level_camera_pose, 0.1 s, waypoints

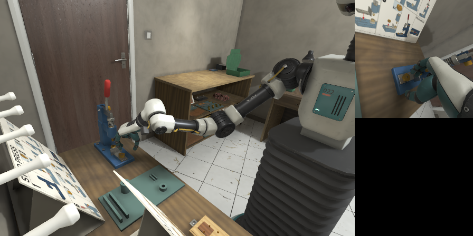R -184 469 677, -6 99 15, -100 -7 4, 45, tips 15 17 124, 23 77 126, 6 77 125, -10 40 66, -21 39 59. Base. Camera 559, 3 42 90, 100 -7 0
R454617419494599515400493504045t500500500i500500500m500500500r500500500l500500500 B500500500

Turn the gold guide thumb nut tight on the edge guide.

R459613418494599515400494504045r500499500l499500499
